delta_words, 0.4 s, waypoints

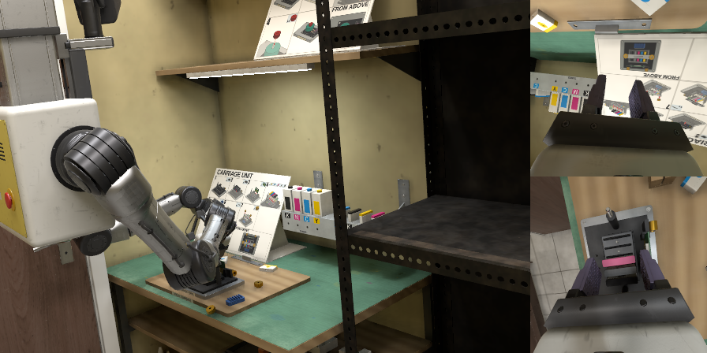R -240 582 1747, -38 82 43, 75 0 66, 62. L -178 543 1958, 66 70 26, -37 0 93, 38. Base. Camera 678, -2 20 98, 99 10 0

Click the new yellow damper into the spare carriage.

R right 31 up 40 near 28 tipaway 1 cw 2 L right 47 down 12 near 49 tipaway 1 cw 17 tipleft 12 open 3
